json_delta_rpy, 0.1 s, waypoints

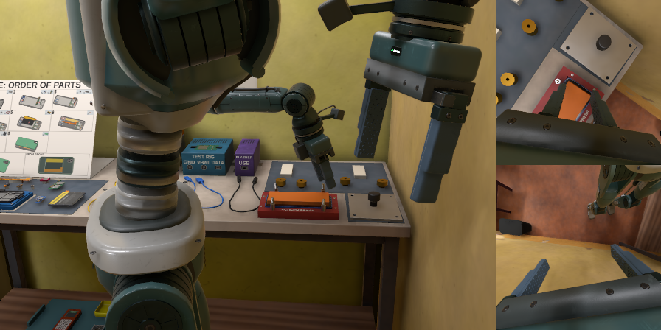R 224 -331 337, -17 2 -98, -1 100 2, 110. L 387 297 75, 33 2 -94, 5 -100 0, 44. Base. Camera 1 -751 500, 18 93 -33, 98 -20 -3

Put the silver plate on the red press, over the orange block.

{"right": {"position": {"x": 0.0, "y": -0.1, "z": 0.2}, "rotation": {"roll": 0.1, "pitch": -0.4, "yaw": -0.2}}, "left": {"position": {"x": 24.4, "y": -5.5, "z": 3.8}, "rotation": {"roll": 0.2, "pitch": -2.4, "yaw": 12.5}}, "base": {"forward": 0.2, "left": -0.1, "turn_left": 0.0}}
